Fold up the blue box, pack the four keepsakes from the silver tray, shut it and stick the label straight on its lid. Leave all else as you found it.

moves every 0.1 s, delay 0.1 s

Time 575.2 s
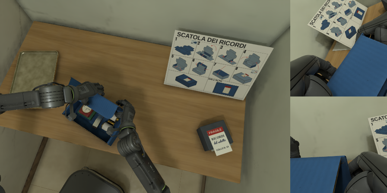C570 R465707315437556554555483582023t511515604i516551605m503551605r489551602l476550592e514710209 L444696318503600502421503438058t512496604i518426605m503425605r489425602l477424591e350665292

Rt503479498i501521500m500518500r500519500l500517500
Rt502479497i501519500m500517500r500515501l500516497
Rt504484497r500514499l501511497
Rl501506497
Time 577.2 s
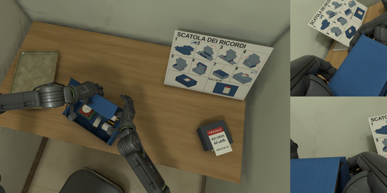C570 R465707315437556554555483582073t512495605i517580606m503580605r489581602l477579590e514710209 L444696318503600502422503438045t514488605i518429605m503433605r490436602l477435592e350665292

hold
Lt499501500m500499500
Rt501501501 Li500502500
Rt501500501
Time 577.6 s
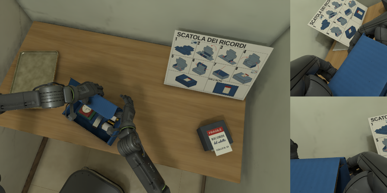C570 R465707315437556554555483582073t512495605i517580606m503580605r489581602l477580590e514710209 L444696318503600502422503438046t514490605i518430605m503433605r490436602l477435592e350665292

R499498498500499499500e501496499
R498496493500497499500e503493496
R498494490500496499500
R499496489 Lt499500500
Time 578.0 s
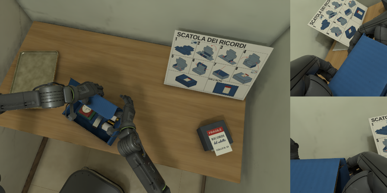C570 R465707314437556553554483582073t512495605i517580606m503580605r489581602l477580590e514709208 L444696318503600502422503438047t514490605i518430605m503432605r490436602l477435592e350665292

R501498490t501500500
R503500491
R505500492t500499500
R505500492
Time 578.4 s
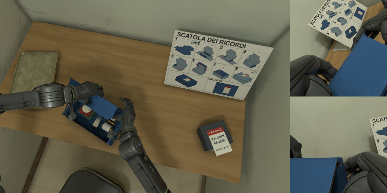C570 R465706311436556552552483584074t513494605i517580606m503580605r489581602l477580590e516708205 L444696318503600502422503438047t514491605i518430605m503432605r490436602l477435592e350665292

R507500492
R508500493
R508499494
R509499495t500501500
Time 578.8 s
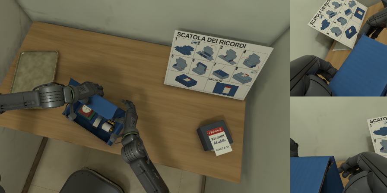C570 R468706308435556552552483584074t513494605i517580606m503580605r489581602l477580590e517709202 L444696318503600502422503438047t514491605i518430605m503432605r490436602l477435592e350665292

R510499496t500503500
R511499498t500504500
R514498499
R517498499
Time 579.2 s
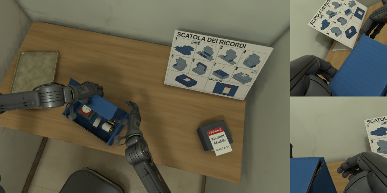C570 R471706307435556551552483584071t513497605i517580606m503580605r489581602l477580590e518708199 L444696318503600502422503438047t514491605i518430605m503432605r490436602l477435592e350665292

R519499497
R520502493
R521504489
R521506486
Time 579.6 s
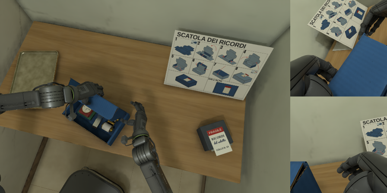C570 R478706306435556551552483584070t513498605i517580606m503580605r489581602l477580590e520708196 L444696318503600502422503438047t514491605i518430605m503432605r490436602l477435592e350665292

R517505488
R510504492
hold
R500500499
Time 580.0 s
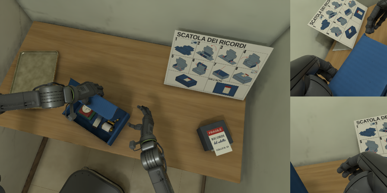C570 R484708302435556552552483584070t513498605i517580606m503580605r489581602l477580590e521708190 L444696318503600502422503438047t514491605i518430605m503432605r490436602l477435592e350665292

Re500497501
hold
hold
hold
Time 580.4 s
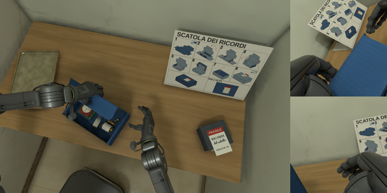C570 R485708302435556551552483584070t513498605i517580606m503580605r489581602l477580590e521707190 L444696318503600502422503438047t514491605i518430605m503432605r490436602l477435592e350665292

R497504504495494497500t500504500i500496500m500495500r500494500l500495502
R494508508491489495500
R492511511487484493500t500504500r500494500
R491511511486483493500t500504500i500496500m500496500
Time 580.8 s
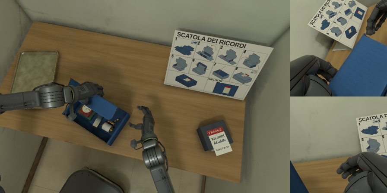C570 R484710303434560545547485587064t513501605i517577606m503577605r490577602l477577591e521706192 L444696318503600502422503438047t514491605i518430605m503432605r490436602l477435592e350665292

R491511511486482492500t500502500i500499500m500499500
R491511511486482492500t500515499i500493500m500496499
R490511511486482492500t500501500i500501500m500499500
R490511511486483493500t500513499i500493500m500495500
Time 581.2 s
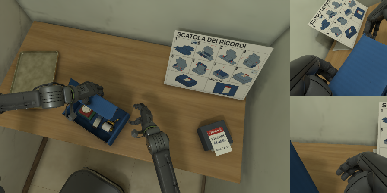C570 R481714307433572520526498596055t513506605i517574606m503574605r490574602l477575592e517704204 L444696318503600502422503438047t514491605i518430605m503432605r490436602l477435592e350665292

R490512511486483493500t500494500i500501500m500501500
R490514511487483492500t500495500m500501500
R487517511487484492500
R484520510489485493500e472490536 Le501501500
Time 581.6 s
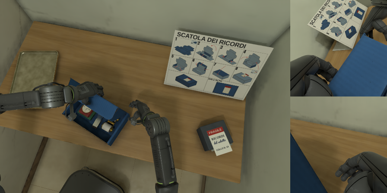C570 R478719310438578494506513599051t513509605i517572606m503572605r490574602l477575592e510702217 L444696318503600502422503438047t514491605i518430605m503432605r490436602l477435592e350665292

R482521508492490495500e480492525
R482521505496494497500e488496514
R484519502e494505506
R486518499e498509503
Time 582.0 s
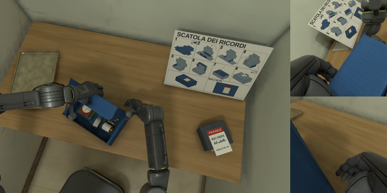C570 R473726312445580477493524597055t513506605i517573606m503573605r490574602l477575592e502699226 L443696318503600502422503438047t514491605i518431605m503432605r490436602l477435592e350665291

R490516497e501511498
R493513496e502507498
R496509496
hold
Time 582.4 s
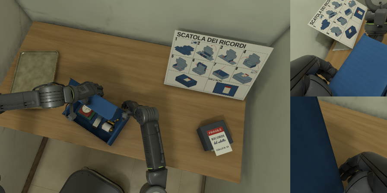C570 R469732312446581476493524597056t513505605i517573606m503573605r490574602l477575592e503702226 L443696318503600502422503438047t514491605i518431605m503432605r490436602l477435592e350665292

Rt499502500
Rt498502500
hold
Rt497502500 L499501498
L494506492
Rt497503500 L490511485
